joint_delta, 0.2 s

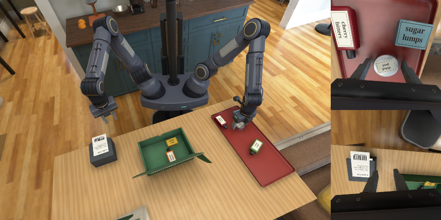R joints -12 10 -19 94 -17 76 -33, 414 -320 212, -2 0 -100, -49 87 1, 35. L joints 43 19 20 116 -37 44 22, 353 372 25, -1 0 -100, -35 94 0, 72. Torso joints 427. Base. Camera 915 -4 901, -62 -5 -78, 0 100 -6

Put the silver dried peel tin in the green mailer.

L498506496502493492505476 B500500500
